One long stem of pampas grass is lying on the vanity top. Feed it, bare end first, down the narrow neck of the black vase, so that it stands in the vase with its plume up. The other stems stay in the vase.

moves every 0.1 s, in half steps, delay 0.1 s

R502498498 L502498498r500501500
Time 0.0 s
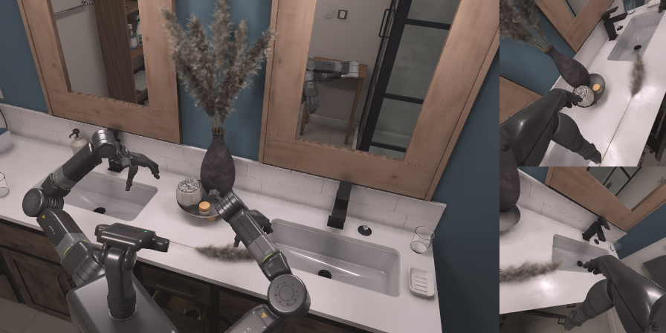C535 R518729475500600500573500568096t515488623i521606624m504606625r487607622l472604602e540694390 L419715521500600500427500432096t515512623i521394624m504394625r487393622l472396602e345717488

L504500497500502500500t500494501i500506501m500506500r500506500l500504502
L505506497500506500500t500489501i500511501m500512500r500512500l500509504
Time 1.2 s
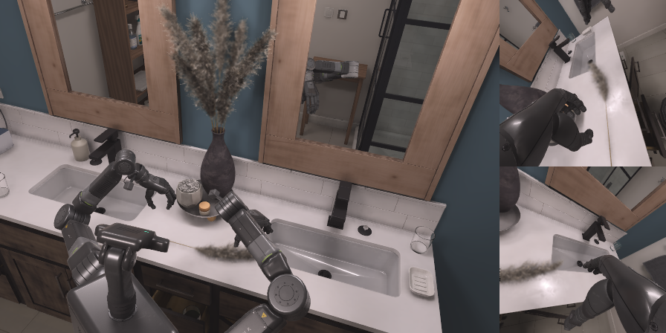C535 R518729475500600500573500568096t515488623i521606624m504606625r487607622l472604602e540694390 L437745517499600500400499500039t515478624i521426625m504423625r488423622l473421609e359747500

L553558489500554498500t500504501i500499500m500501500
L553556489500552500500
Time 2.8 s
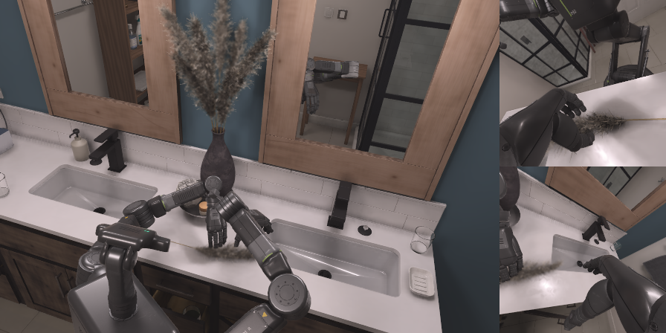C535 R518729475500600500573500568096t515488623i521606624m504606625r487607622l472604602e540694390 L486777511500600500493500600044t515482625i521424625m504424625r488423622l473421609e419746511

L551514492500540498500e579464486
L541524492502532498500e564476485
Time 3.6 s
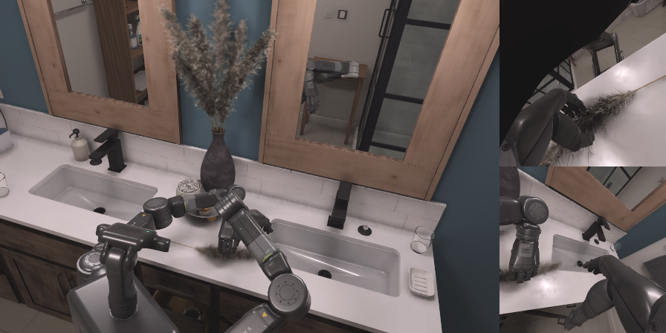C535 R518729475500600500573500568096t515488623i521606624m504606625r487607622l472604602e540694390 L496784510500600500518500598044t515482625i521424625m504424625r488423622l473421609e433741508

hold
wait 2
L499494494
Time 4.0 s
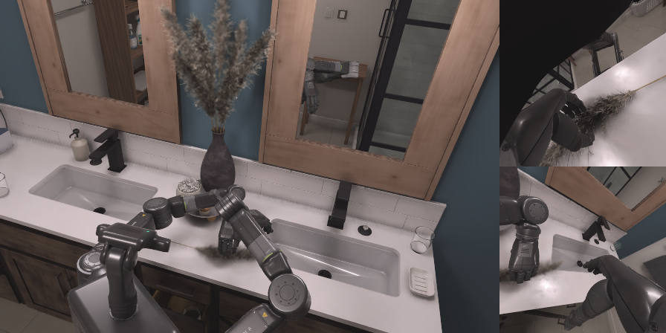C535 R518729475500600500573500568096t515488623i521606624m504606625r487607622l472604602e540694390 L496784510500600500518500598044t515482625i521424625m504424625r488423622l473421609e433741508

hold
hold
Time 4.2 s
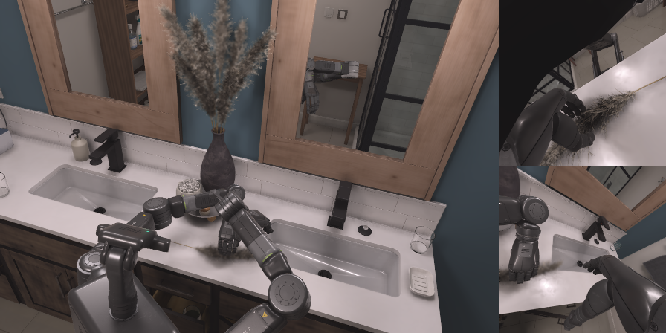C535 R518729475500600500573500568096t515488623i521606624m504606625r487607622l472604602e540694390 L496784510500600500518500598044t515482625i521424625m504424625r488423622l473421609e433741508

hold
Lt500497500i500502500m500503500r500503500l500503500
L497502496t500496499m500501500
L495506495t500491499i500504500m500502500
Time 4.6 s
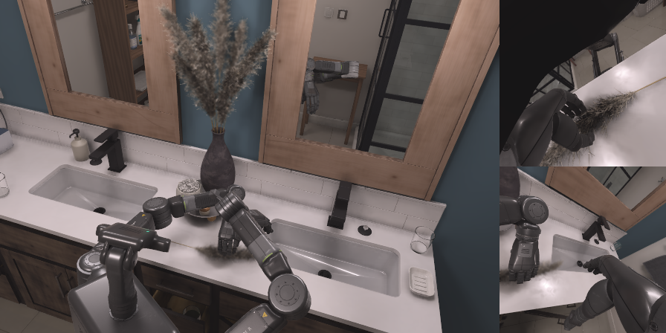C535 R518729475500600500573500568096t515488623i521606624m504606625r487607622l472604602e540694390 L495784510500600500518500598040t515480625i521425625m504426625r488425622l473423609e432741508

L493508495t500499500i500500501
L493506495500502500500t500496500i500502500m500502500
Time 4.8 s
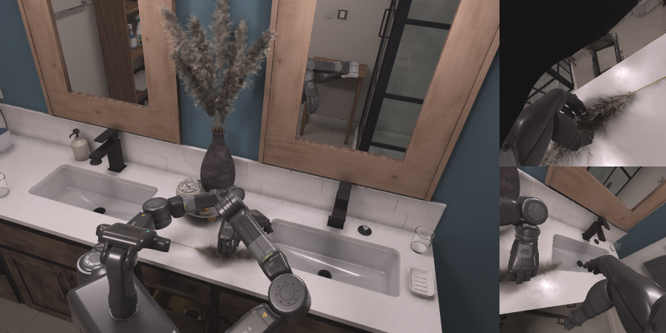C535 R518729475500600500573500568096t515488623i521606624m504606625r487607622l472604602e540694390 L495785509500600500518500598035t515476624i521427625m504426625r488426622l472424609e432741508

L493508495t500503500i500501500m500501500
L493508495i500501499
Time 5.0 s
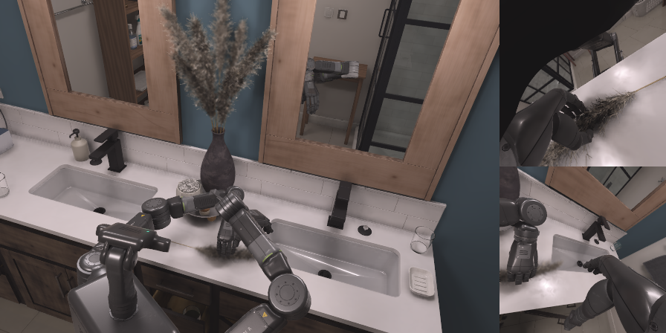C535 R518729475500600500573500568096t515488623i521606624m504606625r487607622l472604602e540694390 L494786509500600500519500598034t515476624i521427625m504427625r488426622l472424609e431742508

L493508495
L495508497i500499500
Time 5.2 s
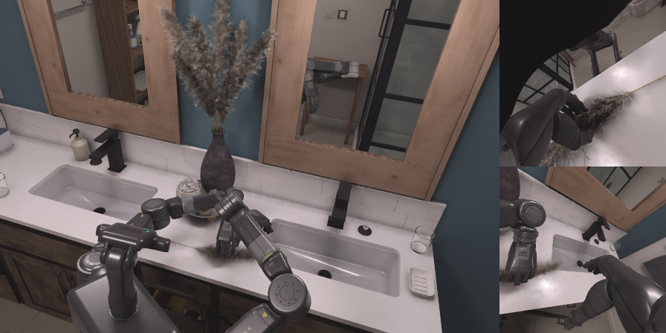C535 R518729475500600500573500568096t515488623i521606624m504606625r487607622l472604602e540694390 L493787509500600500519500598036t515479624i521428625m504427625r488426622l472424609e430743509

L497508496
L499508496
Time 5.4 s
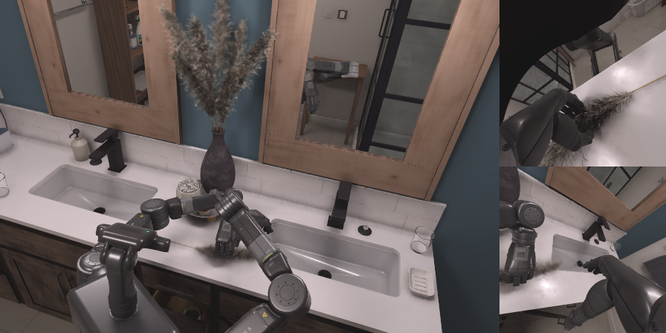C535 R518729475500600500573500568096t515488623i521606624m504606625r487607622l472604602e540694390 L493788509500600500519500598037t515479624i521427625m504427625r488426622l472424609e430743509

L499508496
L500510498
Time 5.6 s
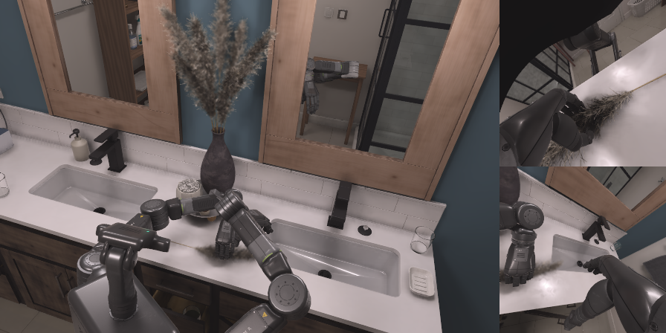C535 R518729475500600500573500568096t515488623i521606624m504606625r487607622l472604602e540694390 L493789509500600500519500598037t515479624i521427625m504427625r488426622l472424609e430744509

L502510498
L502510498
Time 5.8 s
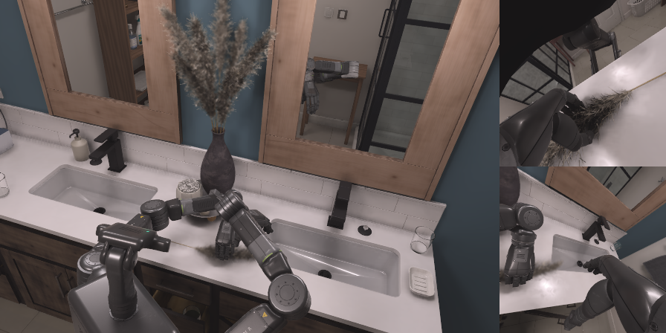C535 R518729475500600500573500568096t515488623i521606624m504606625r487607622l472604602e540694390 L493790509500600500519500598037t515479624i521427625m504427625r488426622l472424609e430744508

L500498498
hold
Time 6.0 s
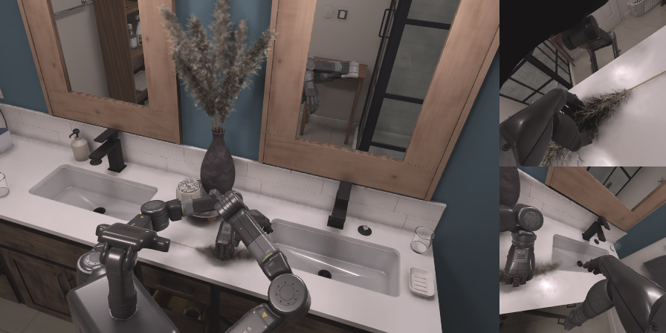C535 R518729475500600500573500568096t515488623i521606624m504606625r487607622l472604602e540694390 L493790509500600500519500598037t515479624i521427625m504427625r488426622l472424609e430745508

hold
hold
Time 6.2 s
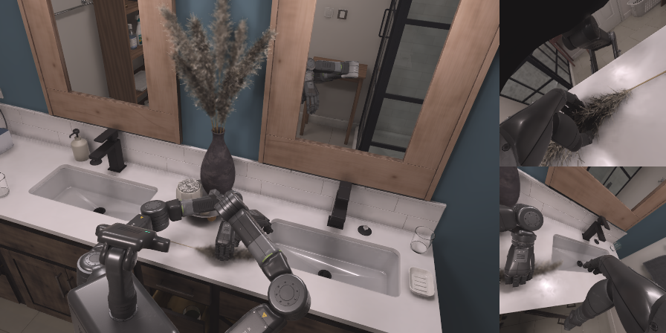C535 R518729475500600500573500568096t515488623i521606624m504606625r487607622l472604602e540694390 L493790509500600500519500598038t515479624i521426625m504427625r488426622l472424609e430745508

hold
Li500501500
Lm500501500r500502500l500501500
L501496496t500496500i500505500m500505500r500505500l500505500
L499492496r500505500
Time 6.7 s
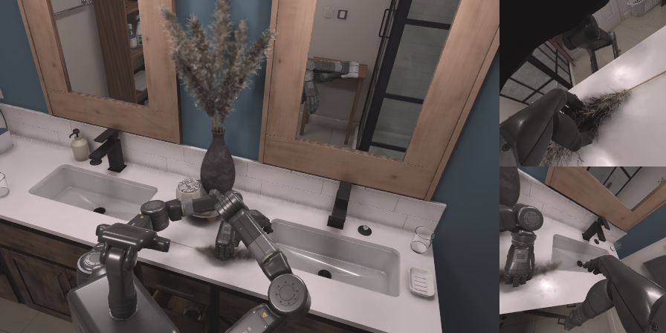C535 R518729475500600500573500568096t515488623i521606624m504606625r487607622l472604602e540694390 L493790509500600500519500598036t515478624i521428625m504429625r488428622l472426609e430745508

Li500505500m500505500r500505500l500505500
L500494498t500497500i500505500m500505500r500505500l500505500
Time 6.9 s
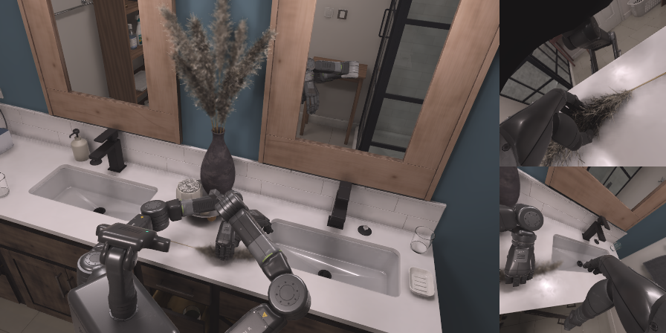C535 R518729475500600500573500568096t515488623i521606624m504606625r487607622l472604602e540694390 L493790509500600500519500598030t516476624i521431625m504432625r488431622l472428609e430744509

Lt499497500i500505500m500505500r500505500l500505500
Lt499497500i500505500m500505500r500505500l500505500
